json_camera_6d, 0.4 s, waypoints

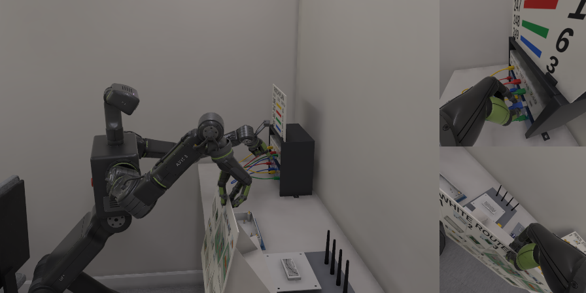R 24 149 1227, -25 93 26, 94 18 27, 0, tips 15 36 124, 21 49 125, 4 48 124, -12 46 120, -28 48 109. L 234 47 2120, 62 72 31, 12 30 -95, 3, tips 17 -33 124, 17 -56 126, 7 -45 62, -10 -43 55, -22 -42 51. Base. Camera 905, -2 -95 -32
{"right": {"position": [0.024, 0.149, 1.227], "rotation": [-0.208, -0.314, 0.926, 0.945, 0.181, 0.274], "gripper": 0.000, "thumb": [0.015, 0.036, 0.124], "index": [0.021, 0.049, 0.125], "middle": [0.004, 0.048, 0.124], "ring": [-0.012, 0.046, 0.120], "little": [-0.028, 0.048, 0.109]}, "left": {"position": [0.234, 0.047, 2.120], "rotation": [0.773, -0.627, -0.098, 0.123, 0.301, -0.946], "gripper": 0.003, "thumb": [0.017, -0.033, 0.124], "index": [0.017, -0.056, 0.126], "middle": [0.007, -0.045, 0.062], "ring": [-0.010, -0.043, 0.055], "little": [-0.022, -0.042, 0.051]}, "base": [0.000, 0.000, 0.000]}

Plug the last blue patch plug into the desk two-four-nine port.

{"right": {"position": [0.024, 0.148, 1.227], "rotation": [-0.208, -0.314, 0.926, 0.944, 0.182, 0.274], "gripper": 0.000, "thumb": [0.014, 0.065, 0.111], "index": [0.019, 0.031, 0.117], "middle": [0.005, 0.044, 0.122], "ring": [-0.011, 0.042, 0.118], "little": [-0.028, 0.048, 0.109]}, "left": {"position": [0.240, 0.049, 2.121], "rotation": [0.806, -0.588, -0.065, 0.149, 0.307, -0.940], "gripper": 0.000, "thumb": [0.018, -0.047, 0.120], "index": [0.019, -0.042, 0.121], "middle": [0.006, -0.045, 0.062], "ring": [-0.010, -0.042, 0.056], "little": [-0.021, -0.041, 0.051]}, "base": [0.000, 0.000, 0.000]}
